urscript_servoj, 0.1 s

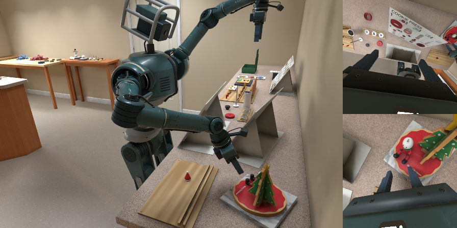R joints 94 60 -113 108 -109 44 29, 513 -239 986, 44 23 -87, 48 -88 1, 42. L joints 147 22 -137 53 -39 109 -163, 490 260 1408, 0 0 -100, 0 -100 0, 110. Torso joints 489. Base. Camera 617 -1005 1522, -40 83 -39, 90 42 -4
servoj([1.6432, 1.0402, -1.9786, 1.8928, -1.9109, 0.7650, 0.5079]) # right
rq_move(157) # right
servoj([2.5716, 0.3794, -2.3891, 0.9215, -0.6823, 1.9062, -2.8374]) # left
rq_move(0) # left
set_torso([0.489])
set_base([0.000, 0.000, 0.0000])

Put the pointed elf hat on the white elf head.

servoj([1.6478, 1.2241, -2.0218, 2.0472, -1.7738, 0.7172, 0.0880]) # right
servoj([2.5718, 0.3808, -2.3889, 0.9242, -0.6835, 1.9040, -2.8365]) # left
set_base([0.000, 0.000, 0.0001])
